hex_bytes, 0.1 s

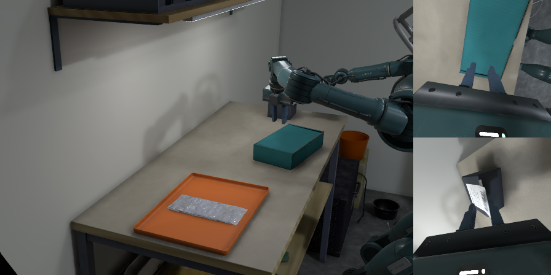R 443 639 2181, -76 57 32, 52 82 -23, 29. L 271 579 1691, 9 98 15, 82 2 -57, 29. Base. Camera 738, 0 36 93, 100 -1 0

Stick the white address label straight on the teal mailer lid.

80080180080F7FE800FFF8018067F9800800800BDA800800800
